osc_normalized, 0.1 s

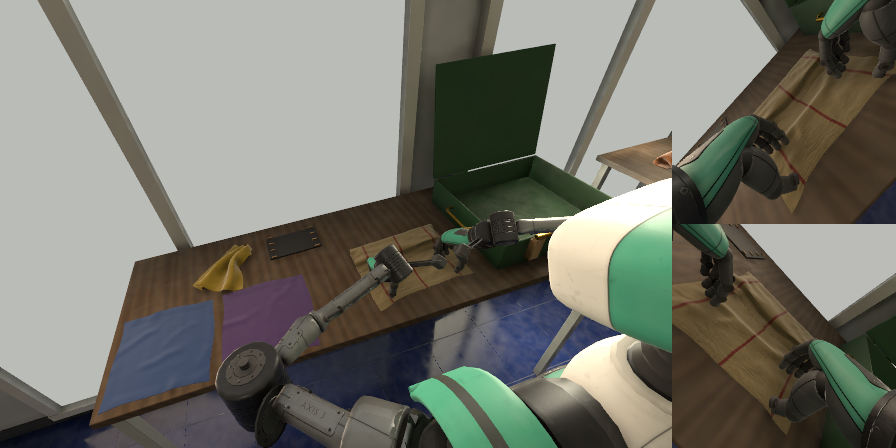R 519 -96 27, 2 1 -100, 97 26 2, 44, tips 15 17 124, 21 77 125, 4 76 125, -12 77 122, -28 79 110. L 503 90 29, 1 -1 -100, -96 26 -1, 45, tips 15 -17 124, 22 -77 126, 3 -77 125, -13 -77 122, -27 -79 109. Base. Camera 7 337 700, 75 -18 -63, -29 -95 -8

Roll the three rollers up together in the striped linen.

[-0.005, -0.002, -0.004, 0.000, 0.000, 0.000, 0.08, 0.000, 0.000, 0.000, 0.000, 0.000, 0.000, 0.000, 0.000, 0.000, 0.000, 0.000, 0.000, 0.000, 0.000, 0.000, -0.001, -0.002, -0.006, 0.011, 0.017, -0.001, 0.07, 0.000, 0.000, 0.000, 0.000, 0.000, 0.000, 0.000, 0.000, 0.000, 0.000, 0.000, 0.000, 0.000, 0.000, 0.000, 0.000, 0.000, 0.000]
